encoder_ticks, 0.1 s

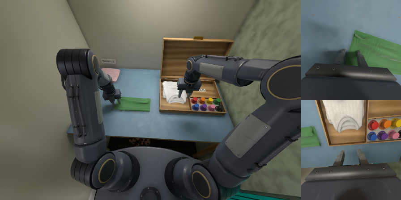R joints -19 27 -7 98 -19 61 20, 459 -155 181, 0 0 -100, 3 -100 0, 41. L joints -9 47 -34 97 12 38 -12, 479 297 15, 0 -5 -100, 20 -98 5, 36. Torso joints 466. Base. Head 5 55. Camera 45 7 709, 57 5 -82, 9 -100 0
1836,2353,1967,3165,1835,2739,2279,41,1940,2578,1661,3154,2184,2475,1911,36,466,0,0,2048,2105,2675

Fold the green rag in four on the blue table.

1836,2353,1967,3164,1835,2739,2279,41,1945,2583,1665,3153,2186,2470,1909,36,466,0,0,2048,2104,2675
